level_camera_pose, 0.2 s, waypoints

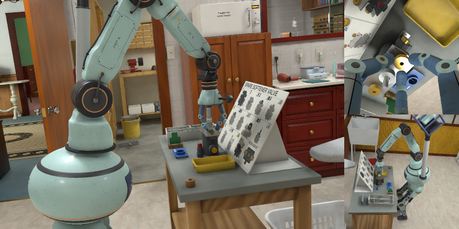R 124 323 1316, -1 100 0, -96 -1 -26, 25, tips 0 -21 146, 18 10 146, -18 10 147. Base. Camera 449, -2 19 98, 100 9 0
R531581579499600500404499474025t500500500i500500500m500500500 B500500500

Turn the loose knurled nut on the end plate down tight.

Rm501501500 B500499500
